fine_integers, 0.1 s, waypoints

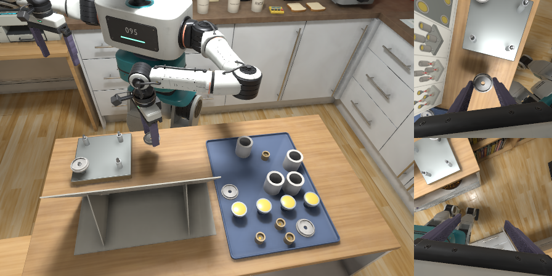R 259 -259 232, 0 0 -100, 0 -100 0, 128. L 385 179 103, 0 1 -100, -60 -80 -1, 58. Base. Camera 928 560 837, -63 -20 -75, -35 93 5
25934,-25918,23219,31407,2,4,12800,38485,17921,10258,-29705,9979,73,5776,0,0,0

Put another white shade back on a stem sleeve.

25971,-25955,23185,31427,3,-6,12800,39418,14992,10572,-29561,10646,28,4774,-1,-1,1
